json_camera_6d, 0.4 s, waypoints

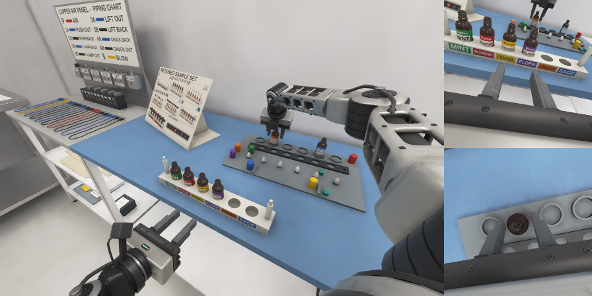R 226 -60 754, 20 56 81, 88 26 -40, 43. L -92 171 428, 49 -32 81, 87 27 -41, 41. Base. Camera 423, 0 -84 -55
{"right": {"position": [0.226, -0.060, 0.754], "rotation": [0.433, -0.788, 0.437, 0.880, 0.263, -0.396], "gripper": 0.043}, "left": {"position": [-0.092, 0.171, 0.428], "rotation": [0.085, -0.906, -0.414, 0.870, 0.270, -0.412], "gripper": 0.041}, "base": [0.000, 0.000, 0.000]}

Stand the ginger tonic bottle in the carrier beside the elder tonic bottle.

{"right": {"position": [0.225, -0.060, 0.754], "rotation": [0.431, -0.789, 0.438, 0.881, 0.262, -0.395], "gripper": 0.036}, "left": {"position": [-0.092, 0.171, 0.428], "rotation": [0.085, -0.906, -0.414, 0.870, 0.270, -0.412], "gripper": 0.041}, "base": [0.000, 0.000, 0.000]}
